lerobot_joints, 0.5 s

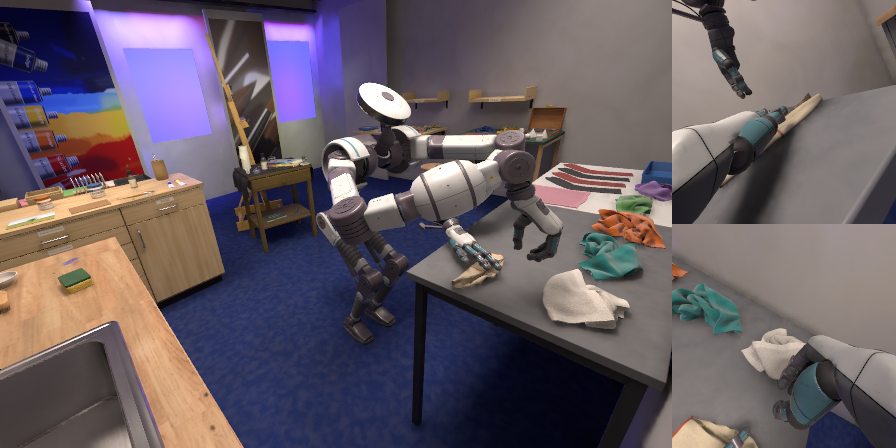R joints 116 41 -63 89 72 -90 42, 851 -188 945, -27 11 -96, 96 7 -26, 20, tips 22 38 153, 30 78 155, 6 78 154. L joints 131 21 -118 123 12 -72 109, 669 -141 766, 39 -16 -91, -84 33 -42, 35, tips 73 -128 92, 38 -177 119, 6 -189 126. Torso joints 280. Base. Camera 1107 -1068 1407, -72 57 -41, 65 76 -8
{"right_j1.pos": 116.3, "right_j2.pos": 41.4, "right_j3.pos": -62.8, "right_j4.pos": 88.8, "right_j5.pos": 72.1, "right_j6.pos": -89.6, "right_j7.pos": 41.7, "right_grip.pos": 17, "right_thumb_x.pos": 21.6, "right_thumb_y.pos": 37.7, "right_thumb_z.pos": 153.4, "right_index_x.pos": 29.8, "right_index_y.pos": 78.1, "right_index_z.pos": 154.9, "right_middle_x.pos": 5.6, "right_middle_y.pos": 78.3, "right_middle_z.pos": 154.3, "left_j1.pos": 130.7, "left_j2.pos": 20.5, "left_j3.pos": -117.9, "left_j4.pos": 123.4, "left_j5.pos": 12.1, "left_j6.pos": -72.5, "left_j7.pos": 109.0, "left_grip.pos": 29, "left_thumb_x.pos": 72.9, "left_thumb_y.pos": -127.9, "left_thumb_z.pos": 91.9, "left_index_x.pos": 37.8, "left_index_y.pos": -177.0, "left_index_z.pos": 119.3, "left_middle_x.pos": 6.1, "left_middle_y.pos": -189.5, "left_middle_z.pos": 125.7, "t1.pos": 279.5, "forward.pos": 0.0, "left.pos": 0.0, "turn_left.pos": 0.0}

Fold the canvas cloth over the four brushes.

{"right_j1.pos": 116.3, "right_j2.pos": 41.4, "right_j3.pos": -62.8, "right_j4.pos": 88.8, "right_j5.pos": 72.1, "right_j6.pos": -89.6, "right_j7.pos": 41.7, "right_grip.pos": 17, "right_thumb_x.pos": 21.6, "right_thumb_y.pos": 37.5, "right_thumb_z.pos": 153.6, "right_index_x.pos": 29.7, "right_index_y.pos": 78.0, "right_index_z.pos": 155.0, "right_middle_x.pos": 5.7, "right_middle_y.pos": 78.5, "right_middle_z.pos": 154.9, "left_j1.pos": 127.3, "left_j2.pos": 13.0, "left_j3.pos": -115.5, "left_j4.pos": 127.9, "left_j5.pos": 15.8, "left_j6.pos": -91.9, "left_j7.pos": 114.2, "left_grip.pos": 29, "left_thumb_x.pos": 72.6, "left_thumb_y.pos": -128.0, "left_thumb_z.pos": 91.9, "left_index_x.pos": 37.7, "left_index_y.pos": -176.7, "left_index_z.pos": 120.3, "left_middle_x.pos": 6.1, "left_middle_y.pos": -189.3, "left_middle_z.pos": 125.9, "t1.pos": 279.7, "forward.pos": 0.0, "left.pos": 0.0, "turn_left.pos": 0.0}
